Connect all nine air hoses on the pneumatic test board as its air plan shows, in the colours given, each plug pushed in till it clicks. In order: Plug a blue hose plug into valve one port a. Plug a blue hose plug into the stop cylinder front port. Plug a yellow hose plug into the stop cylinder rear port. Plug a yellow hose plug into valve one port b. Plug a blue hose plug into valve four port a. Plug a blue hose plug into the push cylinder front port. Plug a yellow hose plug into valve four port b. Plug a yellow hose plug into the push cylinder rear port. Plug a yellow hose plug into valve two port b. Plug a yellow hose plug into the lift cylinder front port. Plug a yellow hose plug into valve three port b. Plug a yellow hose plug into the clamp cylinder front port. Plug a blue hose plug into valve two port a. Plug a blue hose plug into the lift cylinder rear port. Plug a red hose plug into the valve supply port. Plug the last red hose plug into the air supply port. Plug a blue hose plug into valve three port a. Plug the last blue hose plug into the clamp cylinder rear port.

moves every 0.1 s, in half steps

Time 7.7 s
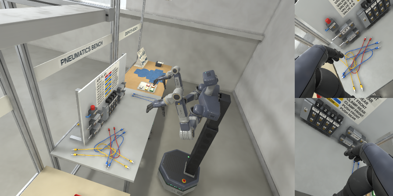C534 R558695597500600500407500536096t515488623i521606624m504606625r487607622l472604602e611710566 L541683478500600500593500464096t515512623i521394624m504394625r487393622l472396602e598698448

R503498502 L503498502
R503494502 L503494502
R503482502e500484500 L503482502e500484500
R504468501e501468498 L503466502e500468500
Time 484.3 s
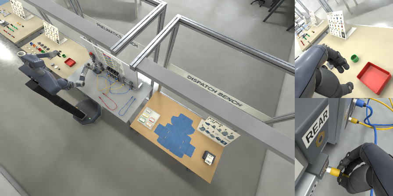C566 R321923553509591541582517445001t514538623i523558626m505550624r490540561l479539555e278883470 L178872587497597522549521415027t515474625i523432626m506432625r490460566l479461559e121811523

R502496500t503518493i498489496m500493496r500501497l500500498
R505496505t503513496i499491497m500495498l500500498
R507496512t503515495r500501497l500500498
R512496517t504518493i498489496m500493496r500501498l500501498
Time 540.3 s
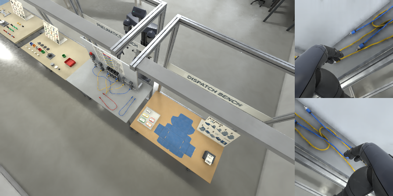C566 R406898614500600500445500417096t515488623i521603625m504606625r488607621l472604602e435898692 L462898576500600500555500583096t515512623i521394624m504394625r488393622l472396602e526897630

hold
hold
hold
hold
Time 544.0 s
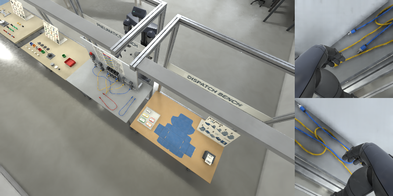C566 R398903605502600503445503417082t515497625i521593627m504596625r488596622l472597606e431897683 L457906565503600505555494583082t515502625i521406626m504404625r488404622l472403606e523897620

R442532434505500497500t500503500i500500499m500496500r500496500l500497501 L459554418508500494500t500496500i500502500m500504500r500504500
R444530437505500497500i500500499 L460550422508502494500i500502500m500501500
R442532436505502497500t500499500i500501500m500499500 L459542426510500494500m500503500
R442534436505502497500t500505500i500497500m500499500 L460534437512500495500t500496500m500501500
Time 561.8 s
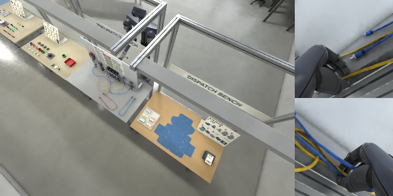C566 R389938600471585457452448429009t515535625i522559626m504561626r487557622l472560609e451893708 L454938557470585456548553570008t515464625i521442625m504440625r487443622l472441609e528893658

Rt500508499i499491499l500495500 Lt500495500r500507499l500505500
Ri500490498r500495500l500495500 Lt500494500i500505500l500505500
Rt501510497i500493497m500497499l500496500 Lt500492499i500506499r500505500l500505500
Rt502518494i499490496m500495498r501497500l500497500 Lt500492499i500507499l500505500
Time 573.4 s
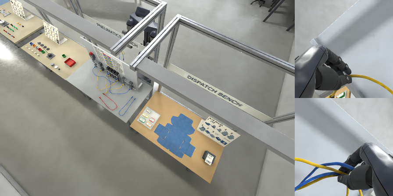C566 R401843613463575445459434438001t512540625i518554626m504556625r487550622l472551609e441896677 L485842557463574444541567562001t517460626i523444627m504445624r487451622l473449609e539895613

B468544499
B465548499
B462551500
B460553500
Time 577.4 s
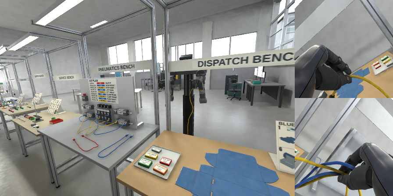C511 R550544652464575444460433437001t512540625i518554626m504556625r487550622l472551609e588597717 L635544598464574444540567562001t517460626i523445627m504445624r487451622l473449609e688596654

B500562500
B500563500
B500564500
B501566500
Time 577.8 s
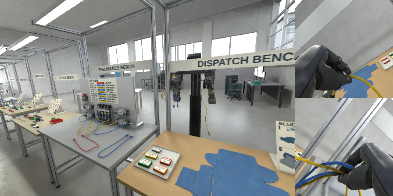C511 R570544638464575444460433437001t512540625i518554626m504556625r487550622l472551609e612597702 L655544585464574444540567562001t517460626i523445627m504445624r487451622l473449609e711596639

B501567500
B500569501
B500570501
B500570500
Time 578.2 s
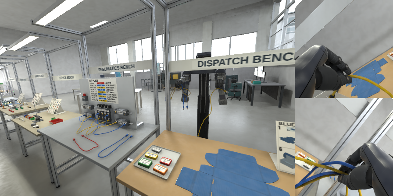C511 R599544620464575444460434437001t512540625i518554626m504556625r487550622l472551609e637597686 L684544566464574444540567563001t517460626i523445627m504445624r487451622l473449609e737596623

B501571500
B501572500
B500572500
B500572500
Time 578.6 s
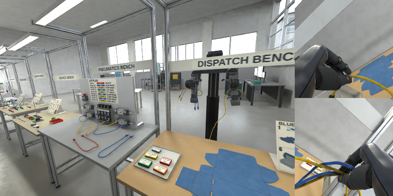C511 R622544605464575444460433437001t512540625i518554626m504556625r487550622l472551609e664597669 L707544551464574444540567563001t517460626i523445627m504445624r487451622l473449609e763596606

B501573500
B501574500
B500573501
B500573501
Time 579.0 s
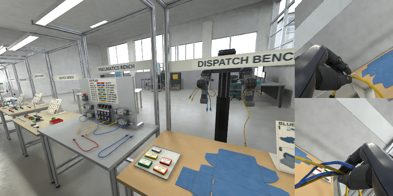C511 R653544585464575444460434437001t512540625i518554626m504556625r487550622l472551609e691597651 L738544532464574444540567563001t517460626i523445627m504445624r487451622l473449609e790596588

B501572500
B501572500
B500571500
B500571500
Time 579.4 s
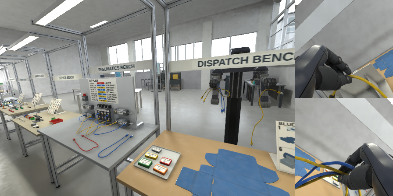C511 R679544568464575444460434437001t512540625i518554626m504556625r487550622l472551609e717597634 L764544514464574444540567563001t517460626i523445627m504445624r487451622l473449609e817596571

B500570500
B500569500
B501568500
B501567501
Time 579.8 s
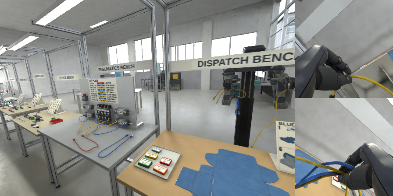C511 R705544552464575444460433437001t512540625i518554626m504556625r487550622l472551609e743597618 L790544498464574444540567563001t517460626i523445627m504445624r487451622l473449609e843596555

B500565501
B500563500
B501562500
B501560500
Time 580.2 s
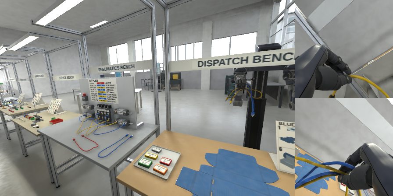C511 R729544536464575444460433437001t512540625i518554626m504556625r487550622l472551609e767597602 L814544483464574443540567563001t517460626i523445627m504445624r487451622l473449609e867596540

B500558500
B500556500
B500555500
B501552500
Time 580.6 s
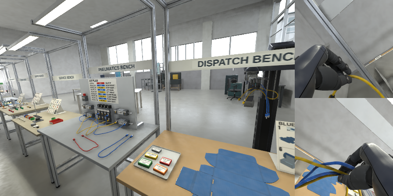C511 R750544523464575444460434437001t512540625i518554626m504556625r487550622l472551609e788597589 L835544469464574444540567563001t517460626i523445627m504445624r487451622l473449609e888596526

B501550500
B500548500
B500545500
B500542501
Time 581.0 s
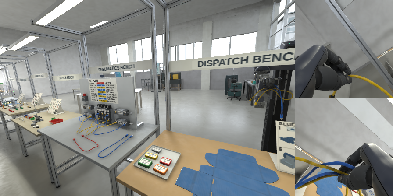C511 R766544512464575444460434437001t512540625i518554626m504556625r487550622l472551609e806597577 L851544459464574444540567563001t517460626i523445627m504445624r487451622l473449609e905596515

B500540501
B500537500
B500534500
B500532500
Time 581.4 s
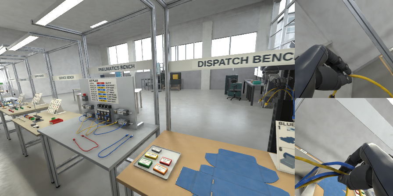C511 R782544502464575444460433437001t512540625i518554626m504556625r487550622l472551609e820597568 L867544449464574443540567563001t517460626i523445627m504445624r487451622l473449609e919596506

B501529500
B501526500
B500523500
B500520500
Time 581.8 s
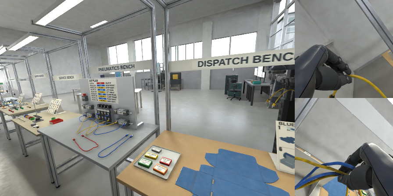C511 R791544496464575444460434437001t512540625i518554626m504556625r487550622l472551609e830597562 L876544443464574443540567563001t517460626i523445627m504445624r487451622l473449609e929596500

B500516500
B500513500
B500510500
B500508500
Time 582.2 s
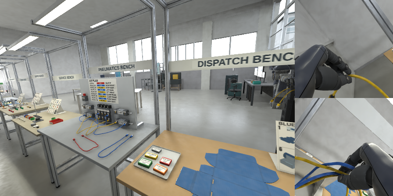C511 R797544493464575444460433437001t512540625i518554626m504556625r487550622l472551609e835597559 L882544439464574443540567563001t517460626i523445627m504445624r487451622l473449609e934596496

hold
B500502499
B500503497
B500507494
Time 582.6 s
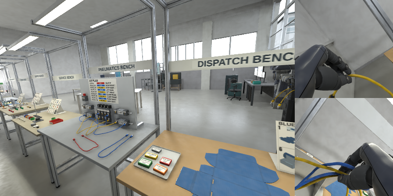C511 R798544492464575444460434437001t512540625i518554626m504556625r487550622l472551609e836597558 L883544439464574444540567563001t517460626i523444627m504445624r487451622l473449609e936596495

B500512491
B500516487
B500520483
B500524479
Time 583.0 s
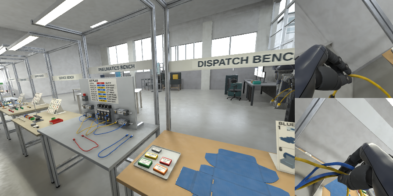C511 R800544493463575445458433438001t512540625i518554626m504556625r487550622l472551609e841597557 L883544437462574445542567561001t517460626i523444627m504445624r487451622l473449609e939596491

B501529476
B501533473
B501536469
B501539466
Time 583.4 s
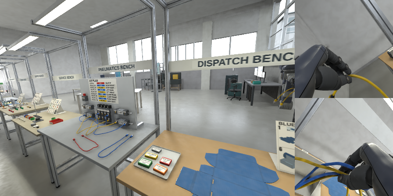C511 R807544494458575449453434442001t512540625i518554626m504556625r487550622l472551609e853597554 L885544430457574448547567557001t517460626i523445627m504445624r487451622l473449609e944596480

B501543463
B501547461
B501550458
B502553455
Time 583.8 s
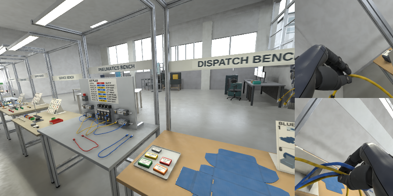C511 R816544494452575454446433448000t512540625i518554626m504556625r487550622l472551609e869597548 L886544421452574454554567551001t517460626i523445627m504445624r487451622l473449609e951596463

B502555453
B502558451
B502561448
B503563446
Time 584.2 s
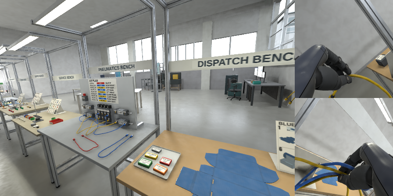C511 R828544492446575462439433457000t512540625i518554626m504556625r487550622l472551609e888597538 L886544410445574462561567542001t517460626i523445627m504445624r487451622l473449609e956596442

B503565445
B503567444
B503568442
Rm500495497 B503569441
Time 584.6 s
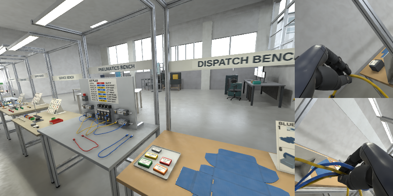C511 R841544488440575472432433468000t512540625i518554626m504556625r487550622l472551609e908597523 L884544397439574472567567531001t517460626i523445627m504445624r487451622l473449609e958596417

B503570440
B504571440
B504572439
B504572439
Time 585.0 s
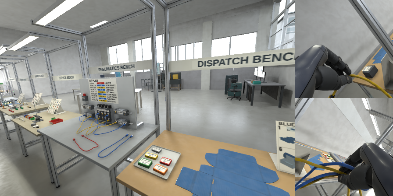C511 R852544482436575482428433479000t512540625i518554626m504556625r487550622l472551609e926597504 L880544386436574482571567520001t517460626i523445627m504445624r487451622l473449609e956596390

B503572439
B503572439
B503571439
B504570440
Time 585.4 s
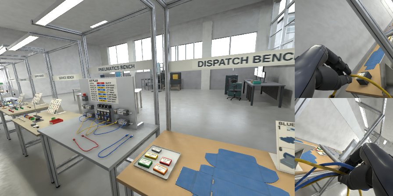C511 R865544472434575496426433495000t512540625i518554626m504557625r487550622l472551609e940597481 L871544372433574496574567505001t517460626i523445627m504445624r487451622l473449609e948596363

B504569442
B503568443
B503566444
B503565445
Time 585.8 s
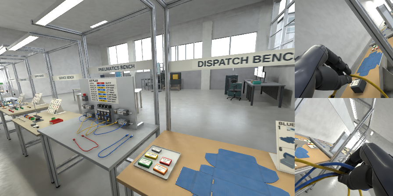C511 R873544462434575507426433508000t512540625i518554626m504557625r487550622l472551609e949597457 L862544362433574508574567492000t517460626i523445627m504445624r487451622l473449609e936596340

B502563447
B502560448
B502558450
B502555453
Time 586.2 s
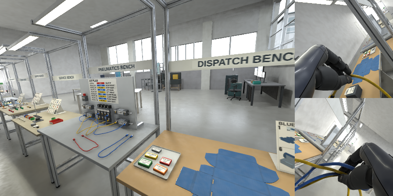C511 R879544453436575517428433518000t512540625i518554626m504557625r487550622l472551609e954597435 L854544355435574517572567481000t517460626i523445627m504445624r487451622l473449609e923596321

B502552456
B502549458
B501547461
B501543464
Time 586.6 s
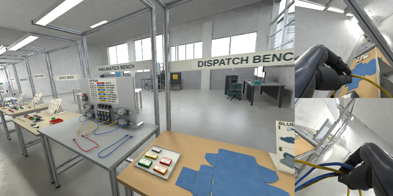C511 R883544443439575526431433529000t512540625i518554626m504557625r487550622l472551609e955597416 L844544350438574526568567471000t517460626i523445627m504445624r487451622l473449609e909596308

B501539467
B501535470
B500532473
B500528476
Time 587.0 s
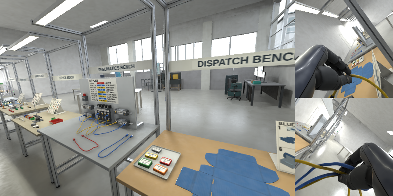C511 R886544436442575532434433535000t512540625i518554626m504557625r487550622l472551609e954597403 L838544347441574532565567465000t517460626i523445627m504445624r487451622l473449609e899596299

B500524480
B501519483
B500515487
B500511491
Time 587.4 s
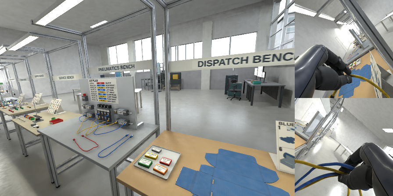C511 R886544432443575535436433539000t512540625i518554626m504557625r487550622l472551609e953597395 L834544346443574535563567461000t517460626i523445627m504445624r487451622l473449609e892596295

B500507494
hold
B500503500
B500507500
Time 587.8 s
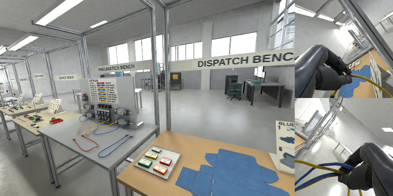C511 R887544431444575535437433540000t512540625i518554626m504557625r487550622l472551609e953597393 L833544346443574536563567460000t517460626i523445627m504445624r487451622l473449609e891596293

B500513500
B500518500
B500523500
B500528500
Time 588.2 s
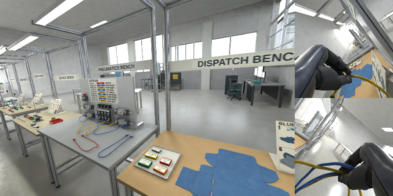C511 R883544425444575535437433540000t512540625i518554626m504557625r487550622l472551609e949597387 L830544340443574536563567460000t517460626i523445627m504445624r487451622l473449609e887596287

B500532500
B500537500
B500541500
B500545500
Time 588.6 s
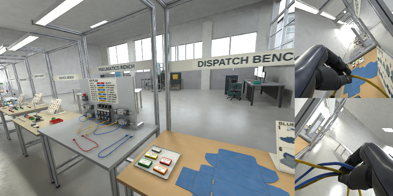C511 R875544412444575535437433540000t512540625i518554626m504557625r487550622l472551609e940597374 L821544326443574536563567460000t517460626i523445627m504445624r487451622l473449609e878596274

B500549500
B500553500
B500557500
B500560500
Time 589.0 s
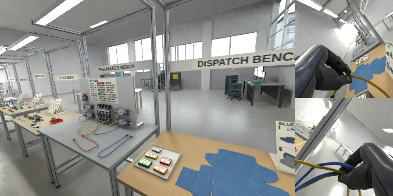C511 R862544392444575535437433540000t512540625i518554626m504557625r487550622l472551609e928597354 L809544307443574536563567460000t517460626i523445627m504445624r487451622l473449609e866596254

B500562500
B500564500
B500566500
B500568500
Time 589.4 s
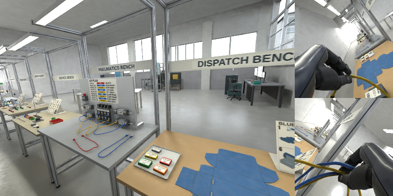C511 R849544371444575535437433540000t512540625i518554626m504557625r487550622l472551609e913597330 L796544286443574536563567460000t517460626i523445627m504445624r487451622l473449609e851596230

B500569500
B500570499
B500571499
B500571500
